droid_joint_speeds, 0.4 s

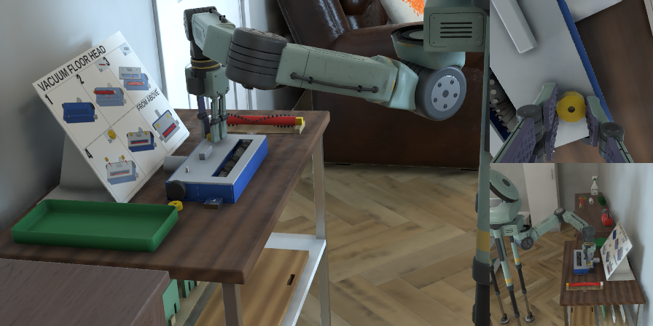R joints -42 109 89 104 -108 -87 -128, 703 -98 68, 0 0 -100, 92 -40 0, 25. Torso joints 549. Base. Camera 123 1524 696, 28 -88 -38, -96 -27 -8

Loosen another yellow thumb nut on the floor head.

[0.00, -0.03, -0.02, 0.00, 0.02, -0.02, -0.83, 0.70, 0.000, 0.000, 0.000, 0.000]
